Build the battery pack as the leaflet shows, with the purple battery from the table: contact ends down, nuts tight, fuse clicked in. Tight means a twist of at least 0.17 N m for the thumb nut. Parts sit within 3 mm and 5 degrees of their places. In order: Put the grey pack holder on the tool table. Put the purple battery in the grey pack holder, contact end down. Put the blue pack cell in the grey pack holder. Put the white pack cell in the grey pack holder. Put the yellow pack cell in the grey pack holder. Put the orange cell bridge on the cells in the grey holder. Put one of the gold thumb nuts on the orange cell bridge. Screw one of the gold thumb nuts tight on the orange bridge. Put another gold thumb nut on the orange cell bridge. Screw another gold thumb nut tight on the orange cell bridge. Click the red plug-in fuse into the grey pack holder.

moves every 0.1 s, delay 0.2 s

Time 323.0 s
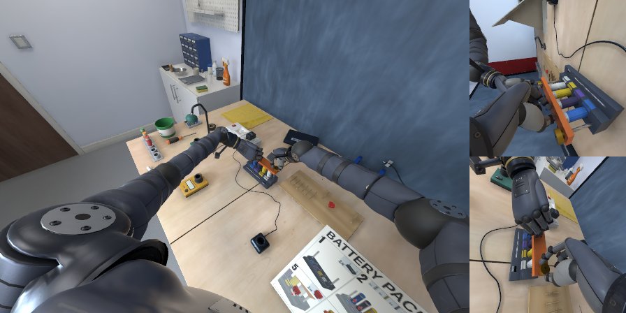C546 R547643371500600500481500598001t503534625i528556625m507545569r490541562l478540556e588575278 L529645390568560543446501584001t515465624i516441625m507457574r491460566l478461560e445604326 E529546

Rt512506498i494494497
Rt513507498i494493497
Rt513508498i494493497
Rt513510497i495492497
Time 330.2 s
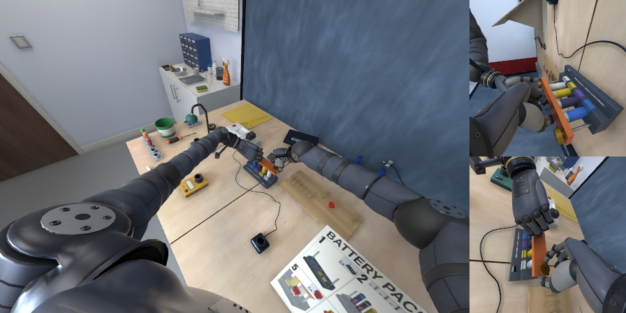C546 R547643371500600500480500598013t505526625i526565625m507545569r490541562l478540556e588575278 L529645390568560542446501584001t515465624i516440625m507457574r491460566l478461560e445604326 E529546

Rt507511499i494489498 Li501497502
Rt509511499i493489497
Rt510507499i495492497
Rt510506499i495493497 L500514499
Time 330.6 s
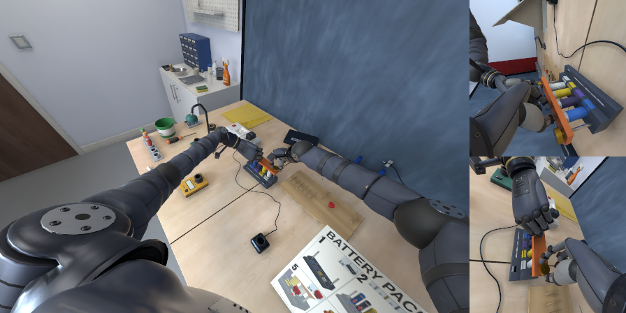C546 R547643371500600500481500598001t501534625i529557625m507545569r490541562l478540556e588575278 L529645390568560542446501584001t515465624i516441625m507457574r491460566l478461560e445604326 E529546

Rt511507499
Rt512507498i495493496
Rt513508497i494493496
Rt514508497i494493496
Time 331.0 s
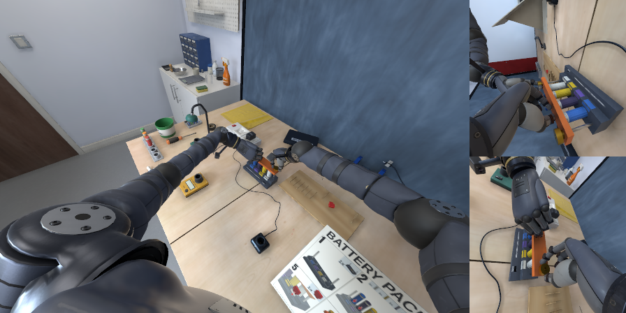C546 R547643371500600500480500598004t503532624i525558625m507545569r490541562l478540556e588575278 L529645390568560542446501584001t515465624i516441626m507457574r491460566l478461560e445604326 E529546

Rt514509498i494492497
Ri496491497
Rt511511497 L500513499i501497501
Rt507498500i498503500
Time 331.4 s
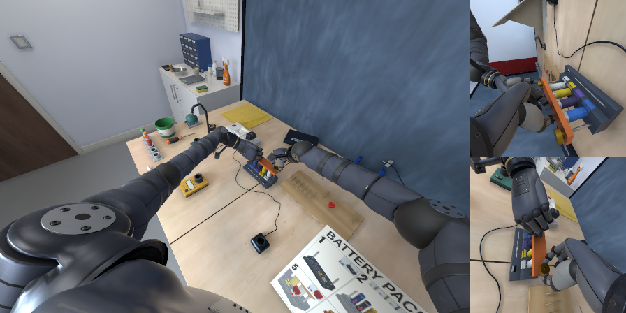C546 R548643371500600500480500598009t510529624i517561625m507545569r490541562l478540556e588575278 L529645390568560542447501585001t515465624i516441626m507457574r491460566l478461560e445604326 E529546

Rt506495500i499506500
Rt504496500
Rt497498500i505503500
Rt488502500i511499500
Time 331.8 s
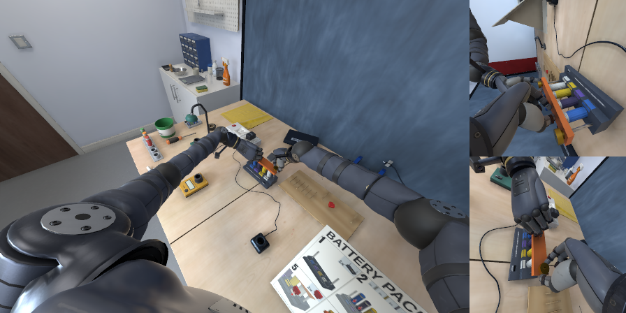C546 R547643371500600500480500598015t516525624i515566625m507545569r490541562l478540556e588575278 L529645390568560542447501584001t515465624i516441625m507457574r491460566l478461560e445604326 E529546

Rt484506500i514494500
Rt488509500i510492500
Rt496509500i503492500
Rt505510499i497490498
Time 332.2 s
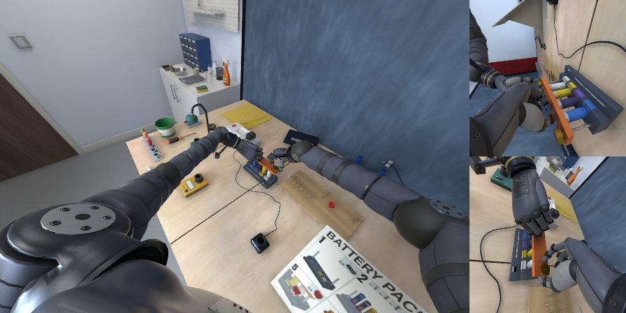C546 R547643371500600500480500598011t502528625i529563625m507545569r490541562l478540556e588575278 L529645390568560542447501584001t515465624i516441626m507457574r491460566l478461560e445604326 E529546

Rt509511499i493489497
Rt511507499i495492497
Ri495493497
Rt510506499i495493497
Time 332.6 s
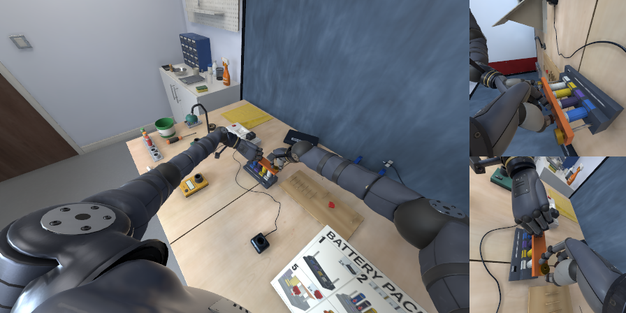C546 R547643371500600500481500598001t502534625i528556625m507545569r490541562l478540556e588575278 L529645390568560542447501584001t515465624i516441626m507457574r491460566l478461560e445604326 E529546

Rt511507498i494493497
Rt512507498i494493497
Rt514508498i494493497
Rt514509498i494493497
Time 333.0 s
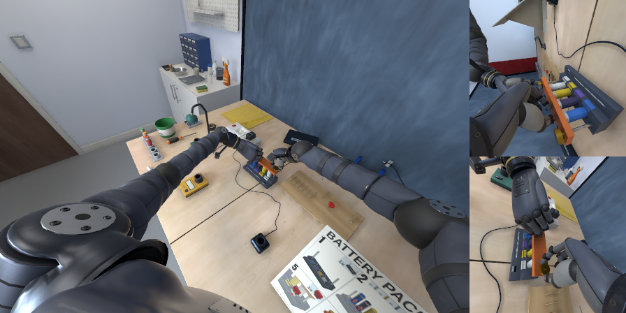C546 R547643370500600500480500598004t503532624i525558625m507545569r490541562l478540556e588575278 L529645390568560542447501584001t515465624i516441626m507457574r491460566l478461560e445604326 E529546

Rt514510497
Ri497491497
Rt508499500i498502500
Rt506497500i498505500
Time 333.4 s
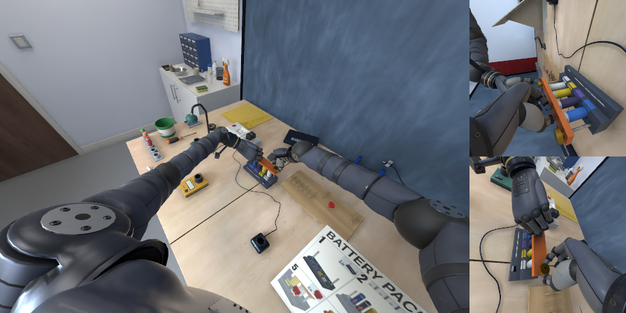C546 R548643371500600500480500598009t511529624i517561625m507545569r490541562l478540556e588575278 L529645390568560542447501585001t515465624i516441625m507457574r491460566l478461560e445604326 E529546

Rt506496500i499506500
Rt500498500i502504500
Rt491500500i509501500
Rt485504500i514496500
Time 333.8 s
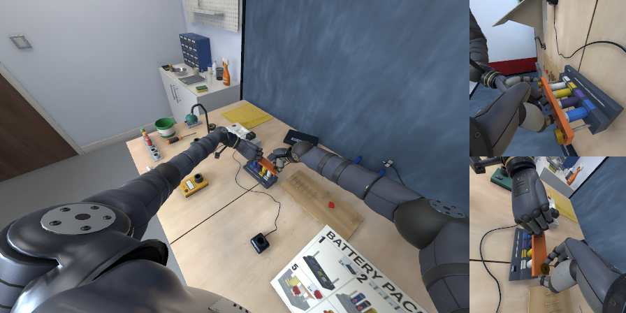C546 R547643371500600500480500598015t516525624i515566625m507545569r490541562l478540556e588575278 L529645390568560542446501584001t515465624i516441626m507457574r491460566l478461560e445604326 E529546

Rt486507500i514493500
Rt493508500i506492500
Rt502510499i499491498
Rt508512499i494489497
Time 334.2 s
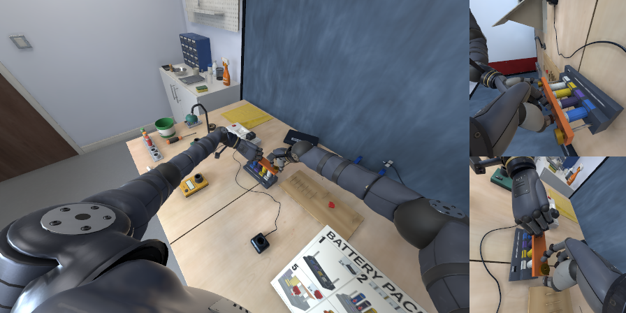C546 R547643371500600500480500598009t500529625i531562626m507545569r490541562l478540556e588575278 L529645390568560542447501584001t515465624i516441626m507457574r491460566l478461560e445604326 E529546

Rt509511499i494490497
Rt510507500i495493498
Rt510507499i495493497
Rt510507498i494494497
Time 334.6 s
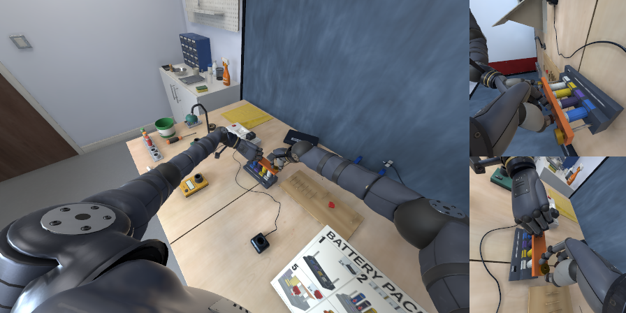C546 R547643371500600500481500598002t503534625i528556625m507545569r490541562l478540556e588575278 L529645390568560542446501584001t515465624i516441626m507457574r491460566l478461560e445604326 E529546

Rt512507498i494494497
Rt513507498i494494497
Rt514508498i494493497
Rt514509497i494492497
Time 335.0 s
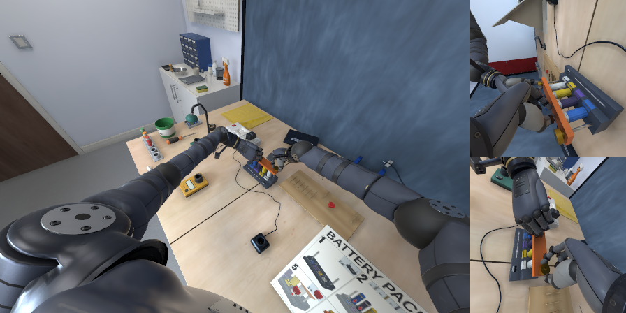C546 R547643370500600500480500598006t505531624i522559625m507545569r490541562l478540556e588575278 L529645390568560542447501584001t515465624i516441626m507457574r491460566l478461560e445604326 E529546

Rt513511497
Ri498491497
Rt507498500i498504500
Rt506496500i498507500
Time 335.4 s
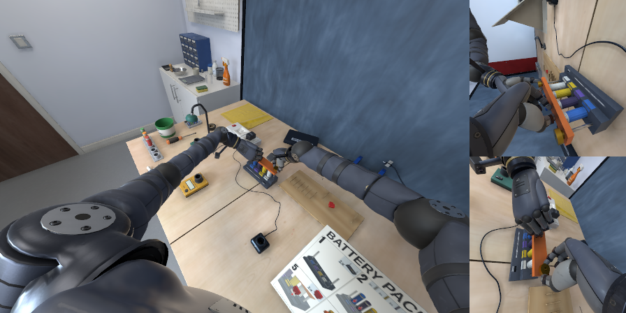C546 R547643371500600500480500598009t511528624i516561625m507545569r490541562l478540556e588575278 L529645390568560542447501584001t515465624i516441626m507457574r491460566l478461560e445604326 E529546

Rt503496500i500506500
Rt494499500i506503500
Rt487503500i512498500
Rt485507500i514494500
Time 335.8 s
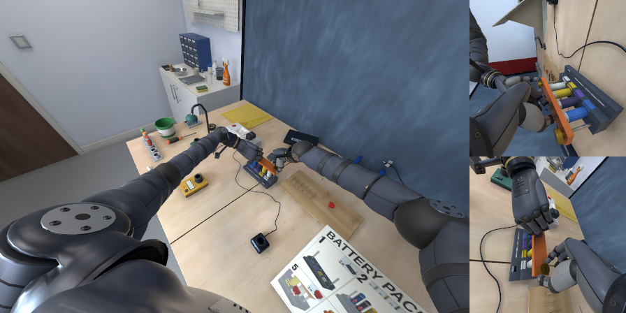C546 R547643371500600500480500598016t514524624i517567625m507545569r490541562l478540556e588575278 L529645390568560542447501584001t515465624i516441626m507457574r491460566l478461560e445604326 E529546

Rt490508500i510492500
Rt498509499i502491499
Rt506511499i496489498
Rt509511499i493489497
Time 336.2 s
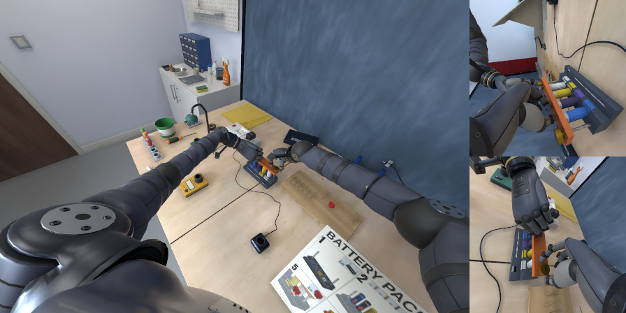C546 R547643371500600500481500598004t500532624i531559625m507545569r490541562l478540556e588575278 L529645390568560542447501584001t515465624i516441626m507457574r491460566l478461560e445604326 E529546

Rt510506500i495493498 Li502496501
Ri495494497
Rt510506499i495494497
Rt511506498i494494497
Rt513506498i494494497
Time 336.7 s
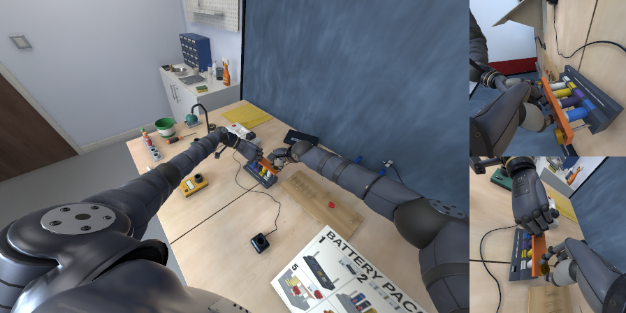C546 R547643371500600500480500598001t503534625i527557625m507545569r490541562l478540556e588575278 L529645390568560542446501584001t515465624i516441625m507457574r491460566l478461560e445604326 E529546

Rt514507498i494493497
Rt514509498i495493497
Rt512511497i495492497 Li501497501
Rt510512497
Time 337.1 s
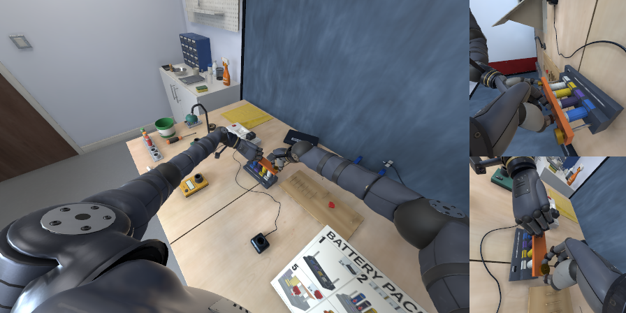C546 R547643371500600500480500598008t508529624i520560625m507545569r490541562l478540556e588575278 L529645390568560542446501584001t515465624i516441625m507457574r491460566l478461560e445604326 E529546

Rt506499499i497503500
Rt505497499i499506500
Rt503497500i499506500
Rt497498500i504504500
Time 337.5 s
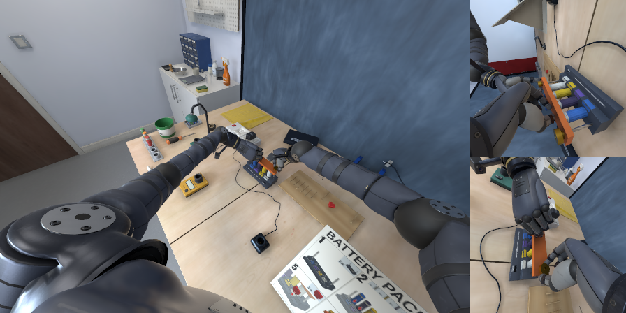C546 R547643370500600500480500598013t515526624i515563625m507545569r490541562l478540556e588575278 L529645390568560542446501584001t515465624i516441625m507457574r491460566l478461560e445604326 E529546

Rt489501500i510499500
Rt485505500i514495500
Rt486507500i512493500
Rt495508500i505492500
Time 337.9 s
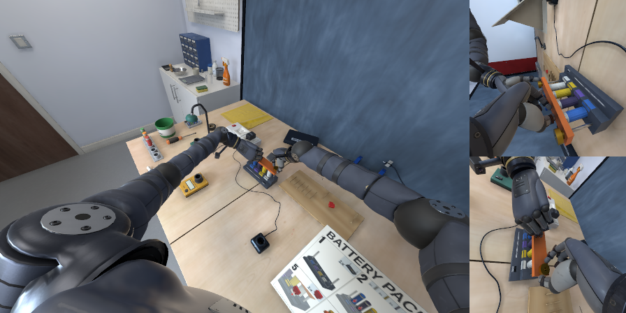C546 R547643371500600500480500598015t509525624i522566625m507545569r490541562l478540556e588575278 L529645390568560542446501584001t515465624i516441625m507457574r491460566l478461560e445604326 E529546

Rt504510499i498490498
Rt509512499i494488497
Rt510507500i494492498
Li501497502
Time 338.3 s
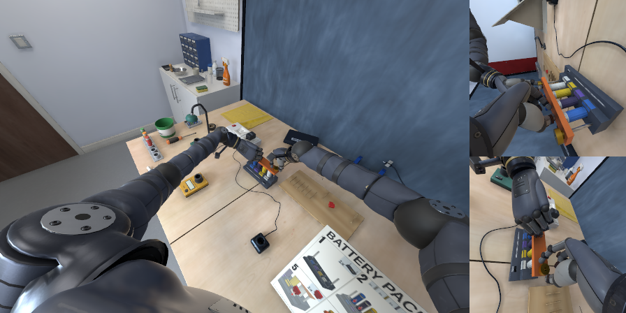C546 R547643371500600500481501598001t502534624i529556625m507545569r490541562l478540556e588575278 L529645390568560542447501584001t515465624i516441625m507457574r491460566l478461560e445604326 E529546

Rt510506499i495494497
Rt511507498i495494496
Rt512507498i495494497
R501502502t513508498i494493497 L500514499
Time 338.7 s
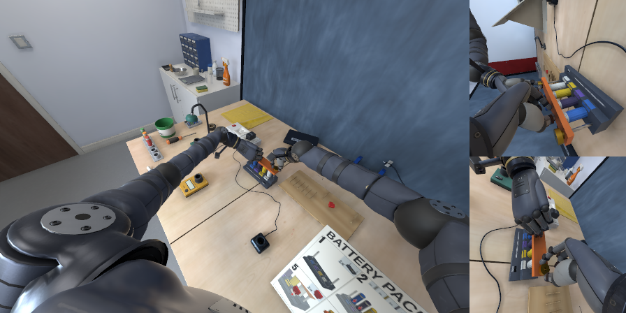C546 R547643371500600500480500598002t503533625i526557625m507545569r490541562l478540556e588575278 L529645390568560542447501584001t515465624i516442626m507457574r491460566l478461560e445604326 E529546

Rt513509497i494493497
Rt512510497i494492497 Li501496500
Rt511512497
Rt507500500i497502500
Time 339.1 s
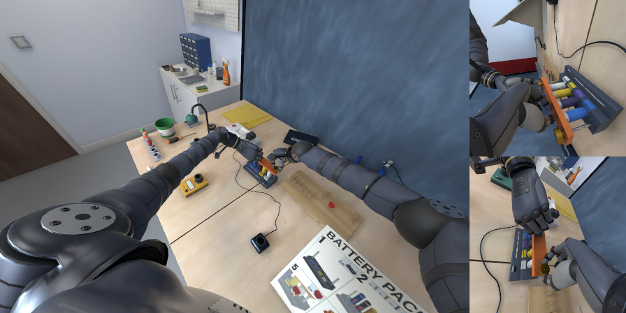C546 R548643371500600500480500598009t509529624i519560625m507545569r490541562l478540556e588575278 L529645390568560543446501584001t515465624i516442626m507457574r491460566l478461560e445604326 E529546

Rt506498500i499505500
Rt504497499i499506500
Rt499497499i501504500
Rt492499500i507501500
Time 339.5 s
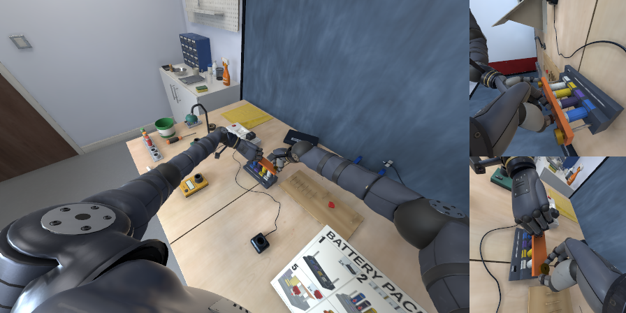C546 R548643371500600500480500598013t516526625i515564625m507545569r490541562l478540556e588575278 L529645390568560543446501584001t515465624i516441625m507457574r491460566l478461560e445604326 E529546

Rt486504500i513497500
Rt485508500i514493500
Rt491508500i508492500
Rt500509500i500491499
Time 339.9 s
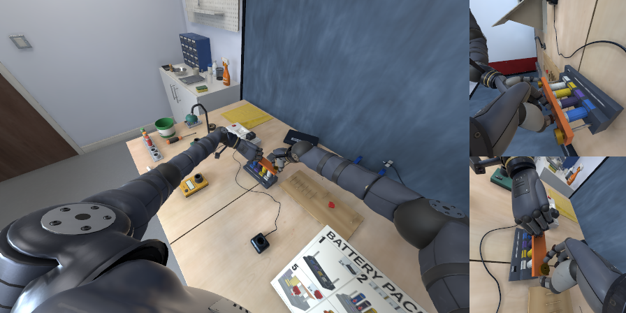C546 R547643371500600500481500598013t505526624i526565625m507545569r490541562l478540556e588575278 L529645390568560543446501584001t515465624i516441625m507457574r491460566l478461560e445604326 E529546

Rt507511499i495489497
Rt509511499i493489497
Rt510506500i495493498
Rt510506499
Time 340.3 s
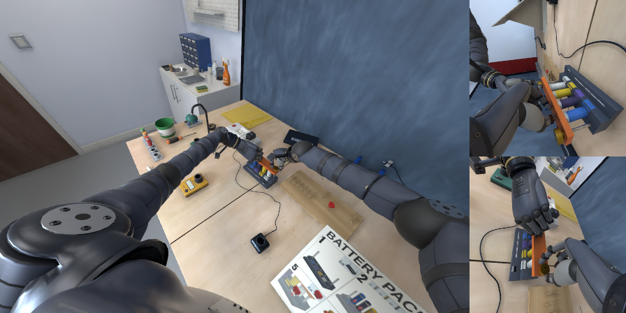C546 R548643371500600500481500598001t502535624i529556625m507545569r490541562l478540556e588575278 L529645390568560543446501584001t515465624i516441625m507457574r491460566l478461560e445604326 E529546

Rt510506499i495494497
Rt511506498i494494496
Rt513507498i494494496 Li501497502
Rt513508498i494493497
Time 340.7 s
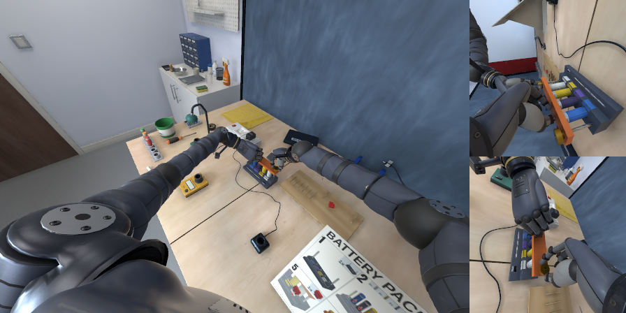C546 R547643371500600500480500598003t503533624i526557625m507545569r490541562l478540556e588575278 L529645390568560542446501584001t515465624i516441625m507457574r491460566l478461560e445604326 E529546

Rt513510497i495492497
Rt512511497i496491497
Rt511512497
Rt507499500i498503500
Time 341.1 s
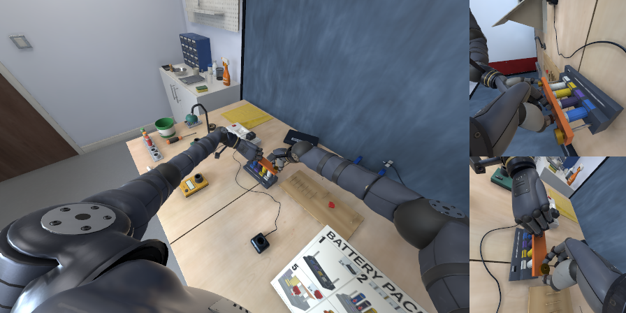C546 R548643371500600500480500598009t509529624i518561625m507545569r490541562l478540556e588575278 L529645390568560542446501584001t515465624i516442626m507457574r491460566l478461560e445604326 E529546

Rt505496499i498506500
Ri499506500
Rt495498500i504504500 Li501496500
Rt488502500i511499500
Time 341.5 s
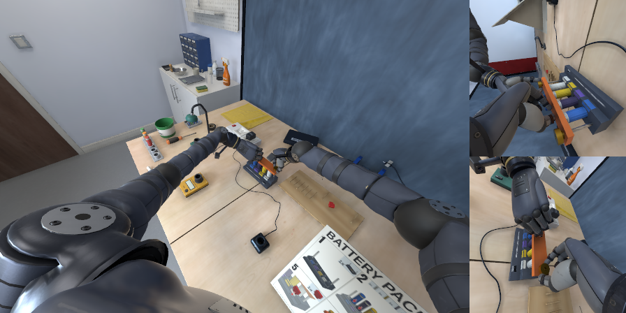C546 R548643371500600500480500598014t516525624i515565625m507545569r490541562l478540556e588575278 L529645390568560543446501584001t515465624i516442626m507457574r491460566l478461560e445604326 E529546

Rt485506500i515494500
Rt488508500i511492500
Rt496509500i503492499
Rt504511499i496490498
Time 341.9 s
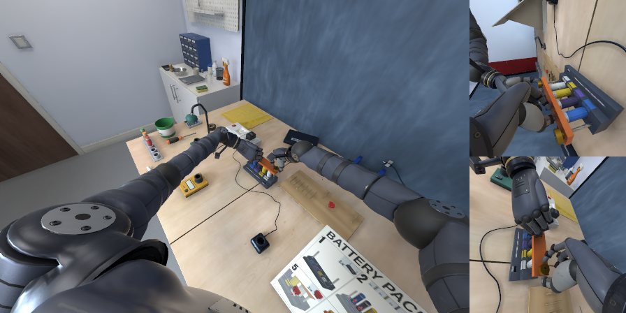C546 R547643371500600500480500598011t503528624i529563625m507545569r490541562l478540556e588575278 L529645390568560543446501584001t515465624i516441625m507457574r491460566l478461560e445604326 E529546

Rt509511499i493489497
Rt510507500i495492498
Rt510506500i496493498
Rt510506499i495494497
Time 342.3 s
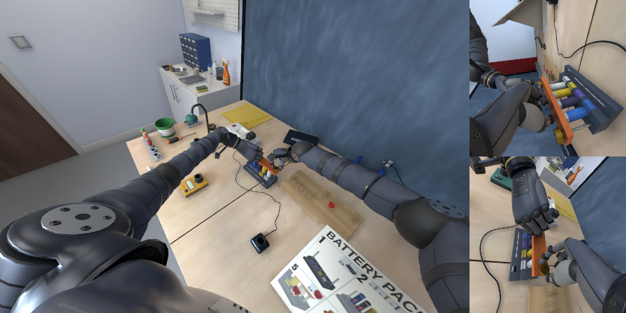C546 R547643371500600500481500598001t502535624i528556625m507545569r490541562l478540556e588575278 L529645390568560543446501584001t515465624i516441625m507457574r491460566l478461560e445604326 E529546

Rt511506498
Rt512506498i494494497
Rt513507498i494493497
Rt514508498i494493497 Li501498501
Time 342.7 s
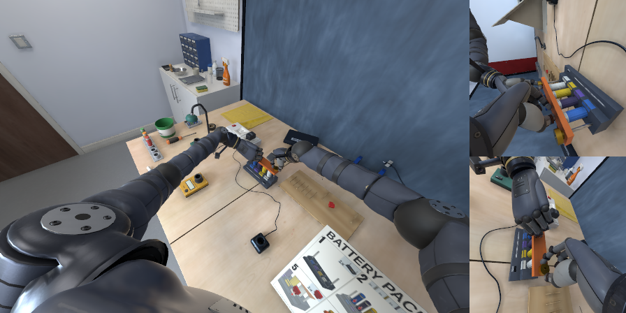C546 R547643371500600500480500598003t504533624i525558625m507545569r490541562l478540556e588575278 L529645390568560543446501584001t515465624i516441625m507457574r491460566l478461560e445604326 E529546

Rt513510497i495492497
Rt512512497
Rt507500500i497502500 Li501498502
Rt506497500i498505500
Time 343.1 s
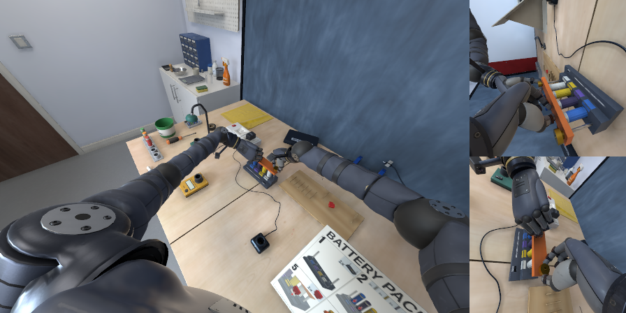C546 R547643371500600500480500598009t511528624i516561625m507545569r490541562l478540556e588575278 L529645390568560542446501584001t515465624i516441625m507457574r491460566l478461560e445604326 E529546

Rt505496500i499506500
Rt499497500i503504500
Rt491500500i509501500
Rt485505500i513496500 Li501496500
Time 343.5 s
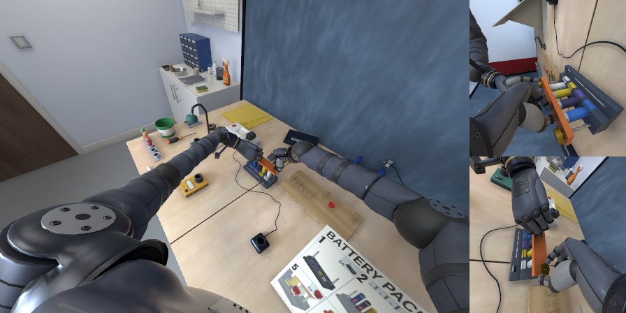C546 R547643371500600500480500598016t516524625i516566625m507545569r490541562l478540556e588575278 L529645390568560542447501584001t515465624i516442626m507457574r491460566l478461560e445604326 E529546

Rt486508500i513493500
Rt493509500i507492500
Rt502510499i499491498
Rt508511498i494489497 L499514499
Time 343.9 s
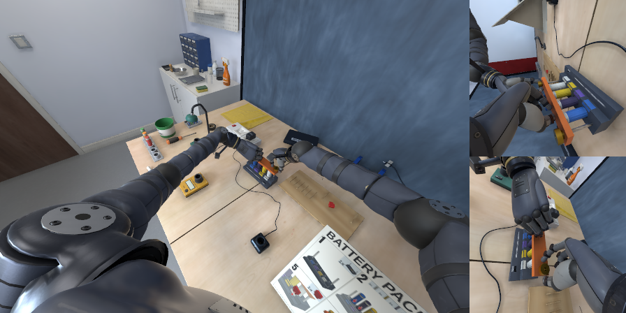C546 R547643371500600500481500598007t500531625i531560625m507545569r490541562l478540556e588575278 L529645390568560542446501584001t515465624i516441625m507457574r491460566l478461560e445604326 E529546

Rt509510498i494490497
Rt509506500i495493498
Rt510506500
Rt510506499i494494497
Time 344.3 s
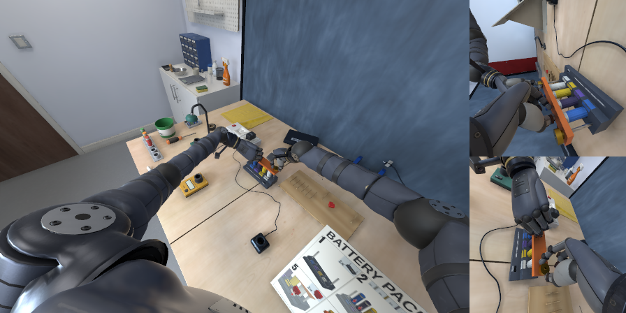C546 R547643371500600500481500598001t503535624i528556625m507545569r490541562l478540556e588575278 L529645390568560542446501584001t515465624i516441625m507457574r491460566l478461560e445604326 E529546

Rt512506498i494494497 Li502497501
Rt513506498i494494497
Rt514508498i494493497
Rt513509497i494492497
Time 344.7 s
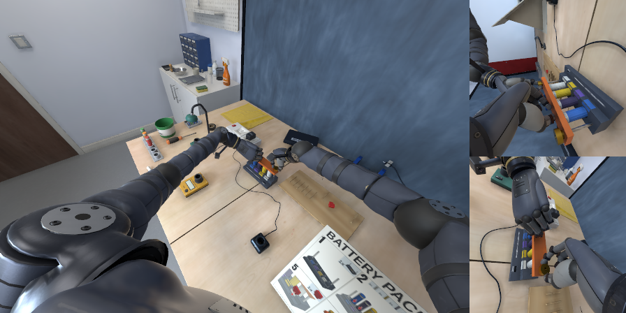C546 R547643371500600500480500598005t505531624i523559625m507545569r490541562l478540556e588575278 L529645390568560543446501584001t515465624i516441625m507457574r491460566l478461560e445604326 E529546

Rt513511497
hold
Rt506499500i498504500
Rt505496500i498507500
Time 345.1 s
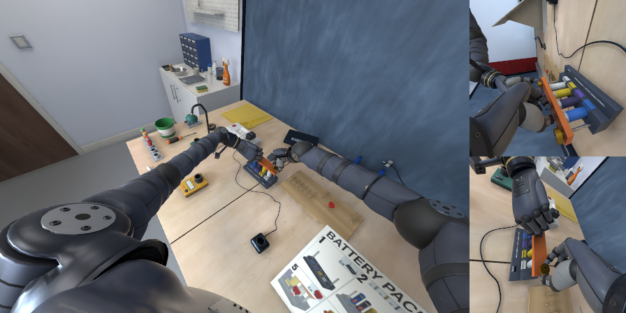C546 R548643371500600500480500598010t512528625i516561625m507545569r490541562l478540556e588575278 L529645390568560542446501584001t515465624i516441625m507457574r491460566l478461560e445604326 E529546

Rt502496500i500506500 Li501498501
R500502502t494499500i506503500
Rt487503500i512498500
Rt485507500i514494500 Li502498501
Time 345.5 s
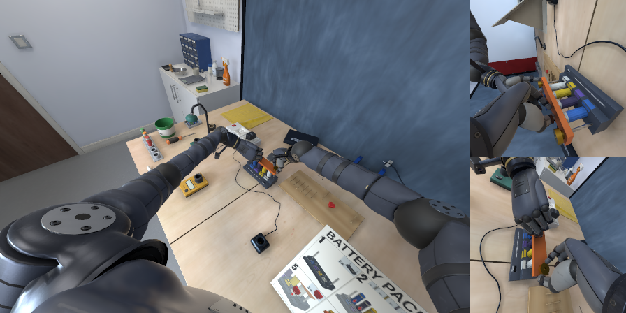C546 R547643371500600500480500598016t512524625i519567625m507545569r490541562l478540556e588575278 L529645390568560542446501584001t515465624i516441626m507457574r491460566l478461560e445604326 E529546

Rt490508500i510492500
Rt498509499i502491499
Rt506511499i495489498
Rt509511499i493489497
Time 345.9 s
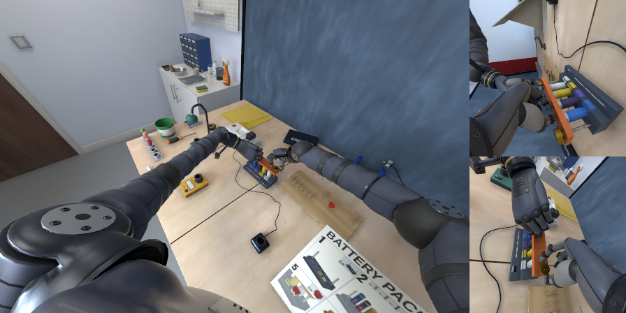C546 R547643371500600500481500598004t500532625i531559625m507545569r490541562l478540556e588575278 L529645390568560542446501584001t515465624i516441626m507457574r491460566l478461560e445604326 E529546

Rt510506500i495493498
Rt510506499
Rt511506499i496494497
Rt511506498i494494496
Rt513506498i494494496
